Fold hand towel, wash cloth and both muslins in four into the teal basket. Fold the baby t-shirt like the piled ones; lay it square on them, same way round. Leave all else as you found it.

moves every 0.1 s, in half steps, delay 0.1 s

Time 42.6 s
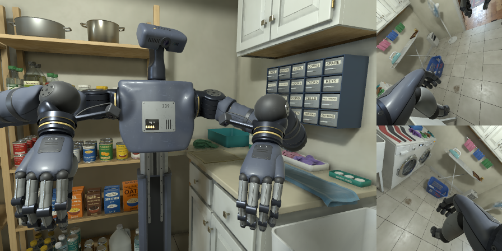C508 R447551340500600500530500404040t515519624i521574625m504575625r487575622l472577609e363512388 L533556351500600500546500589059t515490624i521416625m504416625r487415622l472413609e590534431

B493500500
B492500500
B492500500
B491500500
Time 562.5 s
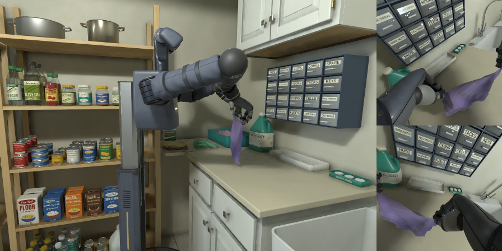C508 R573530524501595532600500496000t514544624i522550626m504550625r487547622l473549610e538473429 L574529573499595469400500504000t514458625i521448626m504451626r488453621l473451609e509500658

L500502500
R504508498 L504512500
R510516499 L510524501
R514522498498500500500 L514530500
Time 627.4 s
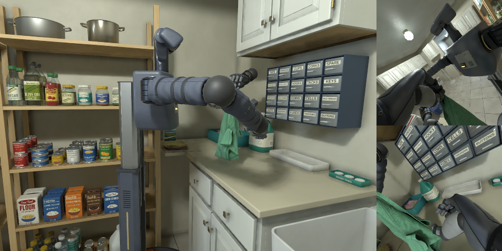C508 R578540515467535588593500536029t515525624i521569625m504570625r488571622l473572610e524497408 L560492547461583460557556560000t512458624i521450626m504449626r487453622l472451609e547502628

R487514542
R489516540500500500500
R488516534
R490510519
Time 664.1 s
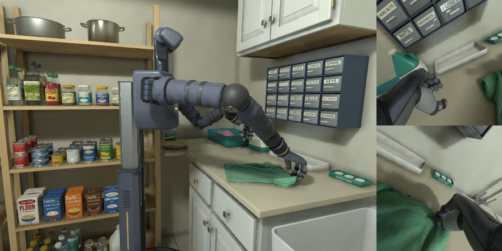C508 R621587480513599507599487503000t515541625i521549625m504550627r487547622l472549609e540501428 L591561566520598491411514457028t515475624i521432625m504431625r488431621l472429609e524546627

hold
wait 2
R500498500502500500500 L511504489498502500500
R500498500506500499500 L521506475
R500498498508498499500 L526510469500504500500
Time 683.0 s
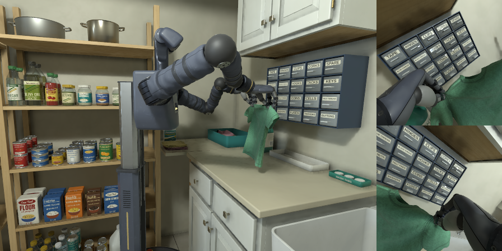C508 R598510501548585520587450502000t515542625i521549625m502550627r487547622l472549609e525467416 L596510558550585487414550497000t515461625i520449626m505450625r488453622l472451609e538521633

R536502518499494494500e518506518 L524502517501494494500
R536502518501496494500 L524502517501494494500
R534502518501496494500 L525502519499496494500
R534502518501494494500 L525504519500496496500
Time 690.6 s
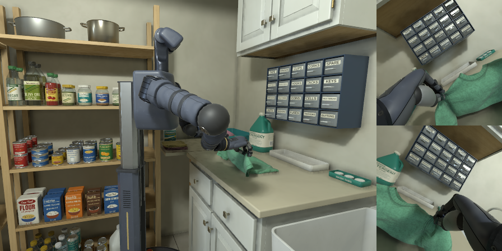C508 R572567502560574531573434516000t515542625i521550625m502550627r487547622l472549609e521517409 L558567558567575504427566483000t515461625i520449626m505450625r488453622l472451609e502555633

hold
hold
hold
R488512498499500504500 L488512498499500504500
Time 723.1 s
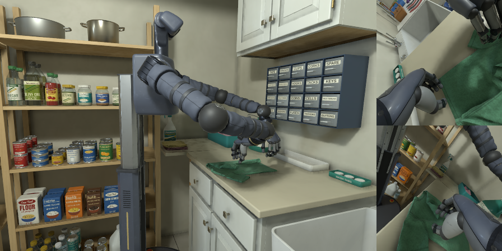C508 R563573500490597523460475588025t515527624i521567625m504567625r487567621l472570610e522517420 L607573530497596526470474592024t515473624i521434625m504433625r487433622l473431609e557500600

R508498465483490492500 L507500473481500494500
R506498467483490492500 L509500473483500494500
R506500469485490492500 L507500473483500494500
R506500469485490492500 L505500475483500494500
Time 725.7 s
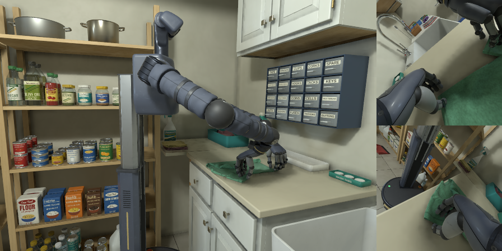C508 R567588486501600500436500577025t515527624i521567625m504567625r487567621l472570610e527514424 L612589516500600501469499595024t515473624i521434625m504433625r487433622l473431609e553515591

L500508500
R500502500 L500508500
L500506500
R500502502 L498506500
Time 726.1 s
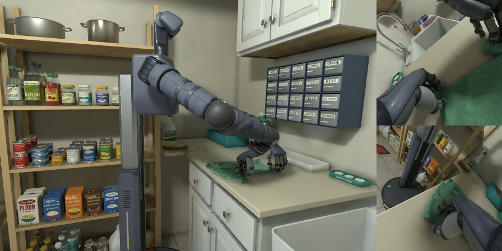C508 R567588486501600500436500577025t515527624i521567625m504567625r487567621l472570610e527514425 L612590516500600501469499595024t515473624i521434625m504433625r487433622l473431609e552516590

L498506500
R500502500 L500508500
L500508500
R500504500 L500510500
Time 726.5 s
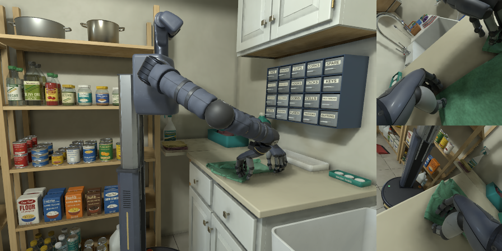C508 R567589486501600500436500577025t515527624i521567625m504567625r487567621l472570610e527515425 L612591516500600500469500595025t515473624i521434625m504433625r487433622l473431609e552516589

Lt500499500
hold
hold
L500510502498500500500
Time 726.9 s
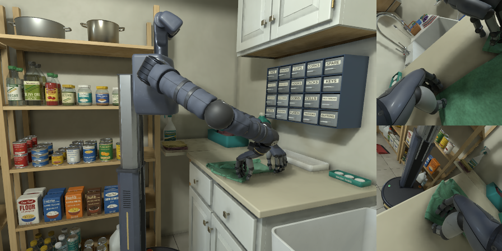C508 R567589486501600500436500577025t515527624i521567625m504567625r487567621l472570610e527515425 L612591516500600501469499595025t515474624i521434625m504433625r487433622l473431609e552516588

R502502500 L498508502t500498500
R502504500
R502506500
Lt501498500
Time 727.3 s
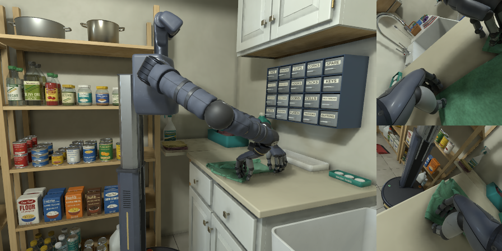C508 R567590486501600500436500577025t515527624i521567625m504567625r487567621l472570610e527515425 L612591516500600500469500595025t515473624i521434625m504433625r487433622l473431609e552516589

hold
R500502500
R500504500
hold
R502502500 L500508500
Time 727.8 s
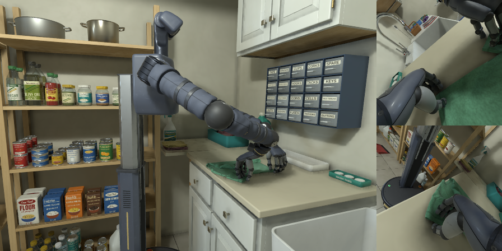C508 R567590486501600500436500577025t515527624i521567625m504567625r487567621l472570610e527515425 L612591516500600500469500595024t515473624i521434625m504433625r487433622l473431609e552516589

R502502500
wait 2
Rt500504500i500495500m500496500r500496500l500494500 Lt500494500i500504500m500505500r500505500l500505500
hold
Rt500504500i500495500m500496500r500496500l500494500 Li500504500m500505500r500505500l500505500
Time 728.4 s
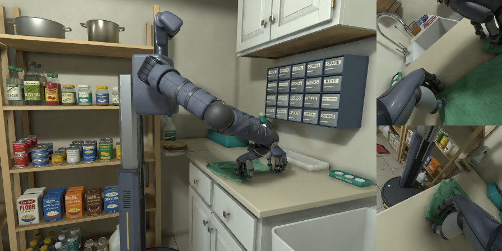C508 R567591486501600500436500577023t515528624i521566625m504566625r487566621l472568610e527515426 L612591516500600500469500595022t515472625i521434625m504434625r487434622l473432609e552516589

Rt500504500i500495500m500496500r500496500l500494500 Lt501495500i500504500m500505500r500505500l500505500
R502502498i500495500m500496500r500496500l500494500 Lt501495500i500504500m500505500r500505500l500505500
R502504498t500503500i500494500m500495500r500496500l501493500 Lt501495500i500505500m500505500r500505500l500505500
Rt500504500i500494500m500495500r500496500l501493500 Lt500494500i500505500m500505500r500505500l500505500
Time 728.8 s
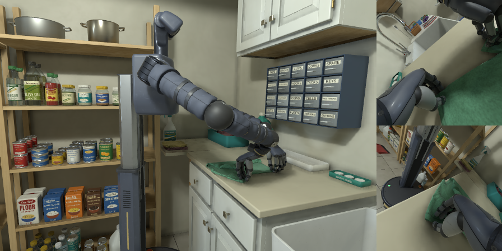C508 R567591486501600500436500577012t515533624i521559626m504560625r487560621l472560610e527515426 L612591516500600500469500595011t515466625i521440625m504441625r487441622l473439609e552516589

R500504500t500504500i500494500m500495500r500496500l500494499 Lt500494500i500505500m500505500r500505500l500505500
R502506500t500504500i500493499m500495500r500496500l500494499 Lt500494500i500505500m500505500r500506500l500505500
Rt500504500i500493499m500495500r500496500 Lt501493500i500505500m500505500r500506500l500505500
Rt500504500m500495500r500495500l500497500 Lt501495500i500506500m500506500r500506500l500505500
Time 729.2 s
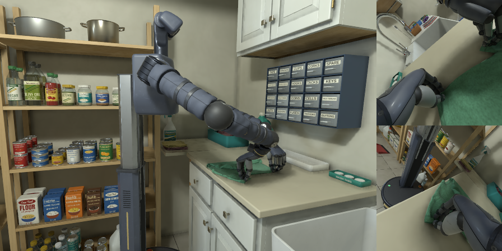C508 R567591486501600500436500577001t515537624i521552626m504554625r487555621l472552609e527516426 L612591516500600500469500595001t514462625i521445626m504447626r487447622l473445609e552516589

Rt500505500m500495500r500495500 Lt501497498i500507498m500506499l500504500
R502506498t500506500m500495500r500495500 Lt501492497i500505498m500503498
Rt500507499m500497500r500496500 Lt502485496i499507498m500504498
Rt500507499 Lt502478494i499507497m501505497
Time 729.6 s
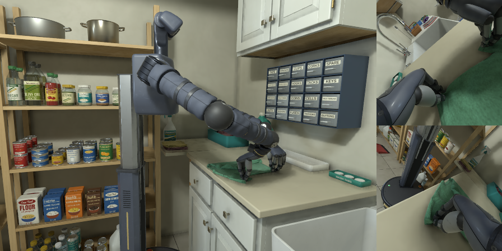C508 R567591486501600500436500577000t515539625i522549625m504549626r487550621l472549609e527516426 L612591516500600500469500595000t514463626i521450626m504450626r487453622l472450610e552516589

Rt500506498 Lt503477493i499509496
Rt501511496i499495498m501497498
Rt502516494i499492497m501495498
Rt502517494i499491497
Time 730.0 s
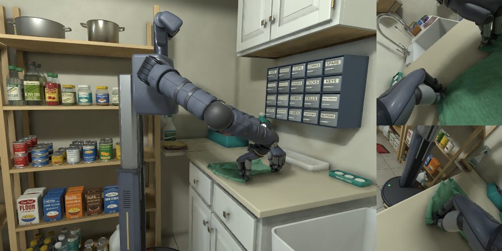C508 R567591486501600500436500577000t515542625i521549625m504548625r487547621l472549609e527516426 L612591516500600500469500595000t514460626i522446626m504448627r487453622l472451609e552516589

Rm500495498
hold
Rt502517494
hold
L500508502
hold
Ri498492497
L500510500
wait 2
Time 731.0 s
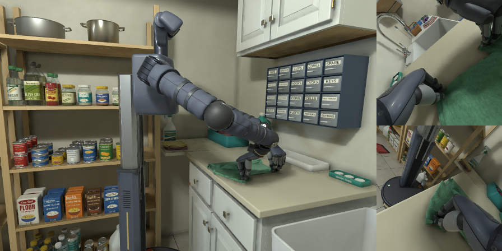C508 R567591486501600500436500577000t514542625i522548625m504547626r487547621l472549609e527516426 L612591516500600500469500595000t514460626i522446626m504448627r487453622l472451609e552516589

R500496504498502500500 L499502504
R497484508496504500500 L499496506498500500500
R498474512496506499500 L499488508496500499500
R496468517496508499500 L497482508496502499500
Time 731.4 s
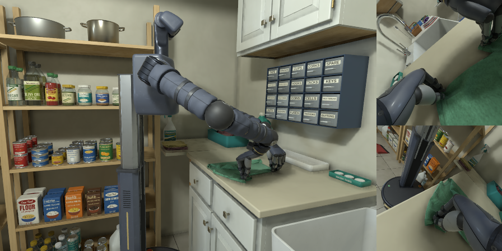C508 R567589487501600498438502578000t514542625i522548625m504548626r487547621l472549609e527515425 L612591517500600499469501595000t514459626i522446626m504448627r487453622l472451609e552516590

R494468519496508499500 L495480511496502499500
R492470519496508499500 L497482510494500499500
R492472519496508497500 L497484510494500499500
R493474523494510497500 L497486510494500499500
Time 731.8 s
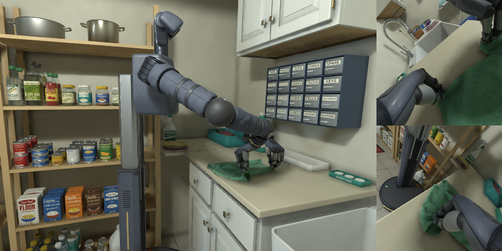C508 R566582491502600495442505582000t514542625i522548625m504548626r487547621l472549609e528512423 L612586519502600495470505595000t514459626i522447626m504448627r487453622l472451609e551516595

R491474527494512497500 L496488515494500499500
R490474532494514497500 L494488515492500497500
R488474536491514495500 L494488517490500497500
R489474540491516495500e517482510 L494488519488500498500
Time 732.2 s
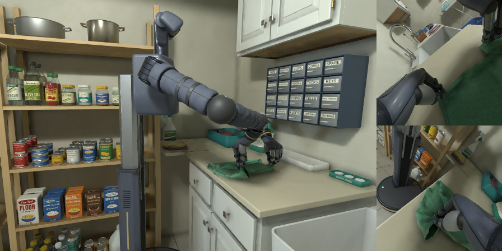C508 R564577496504599489451511586000t514542625i522548625m504547626r487547621l472549609e528510423 L611584521503599489470511595000t514459626i522447626m504448627r487453622l472451609e550516601

R487476540491516495500 L494490519488500498500
R487480542491516495500 L495492521490500497500
R485488544489516495500 L493494521489500495500
R487492542489516495500 L493496521487500496500
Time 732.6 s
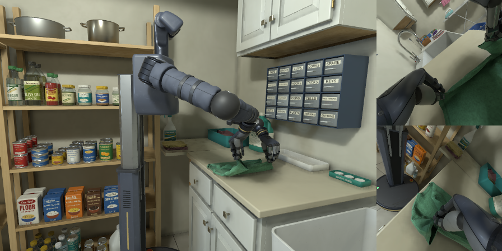C508 R561572505507598482462519590000t514542625i522548625m504547626r487547621l472549609e532507425 L610581525506598481470520593000t514459626i522447626m504448627r487453622l472451609e546518608

R487498542490516497500 L493500521488500498500
R487502544488516498500 L493502521488500498500
R485506544487516496500 L493502521487500496500
R485508544487514496500 L493502521487500496500
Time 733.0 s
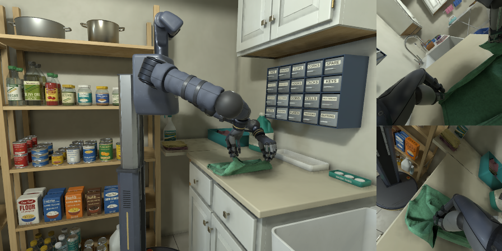C508 R558572514506596472473528592000t514542625i522548625m504547626r487547621l472549609e536507432 L608581530508596472471529591000t514459626i522447626m504448627r487453622l472451609e541521613

R487510542488514498500 L493504523488500498500
R487510542488514498500 L493504523488500498500
R489510540490514497500 L495504521489500495500
R489512538490514497500 L494504519489500495500e481512512
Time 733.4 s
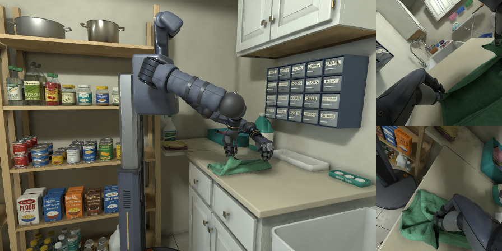C508 R556574523505593463484537591000t514542625i522548625m504547626r487547621l472549609e540508442 L607582534511592463472538588000t514459626i522447626m504448627r487453622l472451609e536526617

R488516536488512498500 L494506519490500497500
R490516533488510498500 L494508519490500497500
R490518532488508499500 L494510519490500497500
R490522530490508499500e506504548 L494512517490500497500
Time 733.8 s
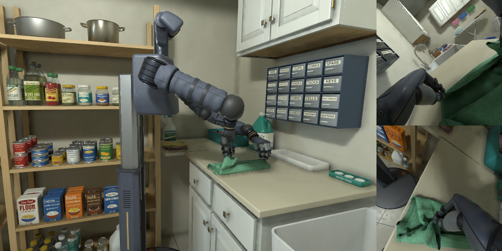C508 R553577530503589454493546589000t514542625i522548625m504547626r487547621l472549609e543509453 L606583538514589456473546585000t514459626i522447626m504448627r487453622l472451609e531529619

R491524527490508499500 L494512515492500497500
R493522523492506499500 L494514513492500497500
R493522521492506499500 L496514513494500497500
R494520519492506499500 L496512513494500499500
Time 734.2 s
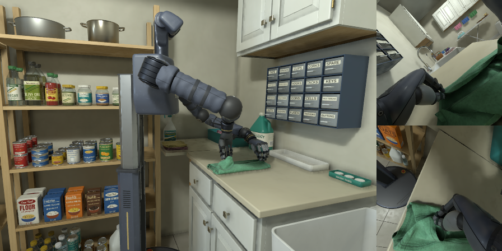C508 R551582536500585448497552585000t514542625i522548625m504547626r487547621l472549609e543511463 L604586541516585450474552581000t514459626i522447626m504448627r487453622l472451609e527533619

R496512513 L497506506496500499500
R499504504
hold
hold
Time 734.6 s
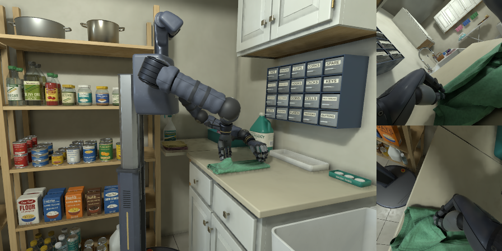C508 R551584538499584445499555584000t514542625i522548625m504547626r487547621l472549609e543512468 L604587542516584448474554580000t514459626i522447626m504448627r487453622l472451609e526534618

hold
R501502494 L502500498
R503504490 L501500496
R504506485 L503502492
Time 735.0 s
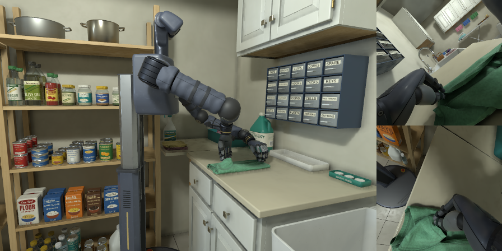C508 R551584537499584445499555584000t514542625i522548625m504547626r487547621l472549609e543512467 L604587542516584448474554580000t514459626i522447626m504448627r487453622l472451609e526534618

R502506486 L503502492
L501500494
R502500498
hold
